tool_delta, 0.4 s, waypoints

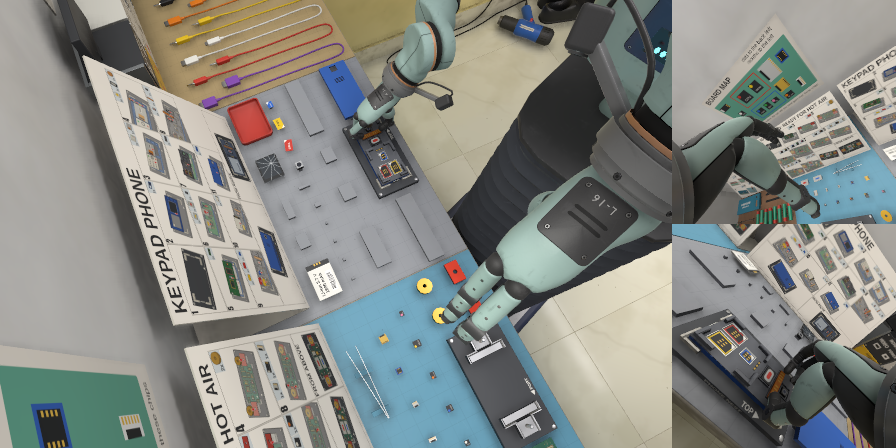R 58 775 467, 0 100 0, -91 0 -42, 18, tips 15 18 92, 13 61 93, 5 36 62. L 118 337 83, 0 100 0, 71 0 70, 81, tips 13 10 103, 18 -89 104, 3 -90 105. Base. Camera 799, -1 94 34, 100 1 0

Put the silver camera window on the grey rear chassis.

R492500489500500500502t499499498i500501498m500500500 L500500500500500500500 B500500500
